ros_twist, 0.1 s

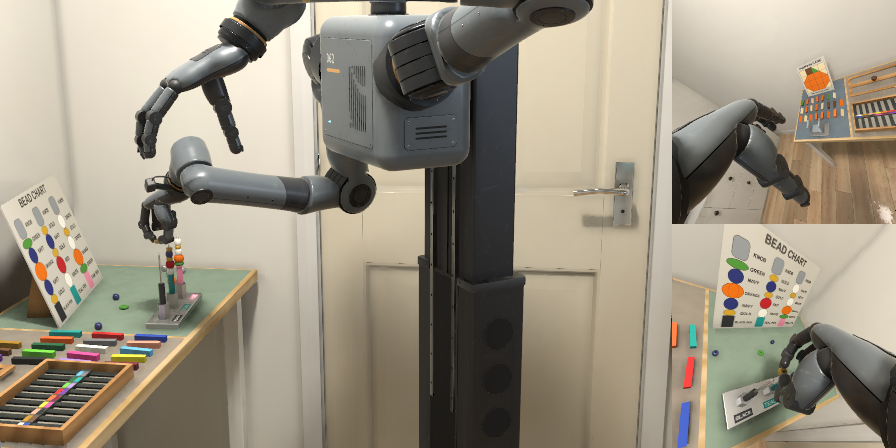R 392 -394 175, 4 -6 -100, 30 -95 7, 1, tips 17 33 107, 25 56 109, 6 45 66, -13 41 58. L 463 274 471, 6 -1 -100, -100 0 -6, 96, tips 17 13 122, 29 -106 123, 6 -107 125, -18 -107 121. Base. Camera 722 1416 639, -36 -90 -23, -93 38 -2

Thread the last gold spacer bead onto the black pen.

right_twist: {linear: {x: -0.009, y: 0.001, z: -0.004}, angular: {x: 0.04, y: 0.01, z: 0.01}}
right_gripper: {position: 0.000}
right_thumb: {thumb_x: 0.000, thumb_y: 0.000, thumb_z: 0.000}
right_index: {index_x: 0.000, index_y: 0.000, index_z: 0.000}
right_middle: {middle_x: 0.000, middle_y: 0.000, middle_z: 0.000}
right_ring: {ring_x: 0.000, ring_y: 0.000, ring_z: 0.000}
left_twist: {linear: {x: 0.000, y: 0.000, z: 0.000}, angular: {x: 0.00, y: 0.00, z: 0.00}}
left_gripper: {position: 0.096}
left_thumb: {thumb_x: 0.000, thumb_y: 0.000, thumb_z: 0.000}
left_index: {index_x: 0.000, index_y: 0.000, index_z: 0.000}
left_middle: {middle_x: 0.000, middle_y: 0.000, middle_z: 0.000}
left_ring: {ring_x: 0.000, ring_y: 0.000, ring_z: 0.000}
cmd_vel: {linear: {x: 0.000, y: 0.000}, angular: {z: 0.00}}
